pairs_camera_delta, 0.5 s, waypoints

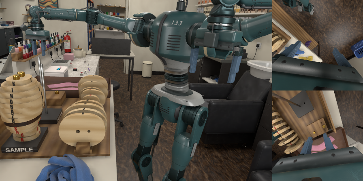R -527 -204 1079, -7 94 33, -99 -10 9, 38. L 215 -50 572, -6 94 34, 66 29 -69, 110. Base. Camera 1324, 6 -94 -34

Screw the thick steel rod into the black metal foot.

R: position x=-25 y=-20 z=+51 rotation rx=+4.4 ry=-59.6 rz=-20.7 | L: position x=+0 y=+1 z=+0 | base forward=+0 left=+0 turn_left=+0.0
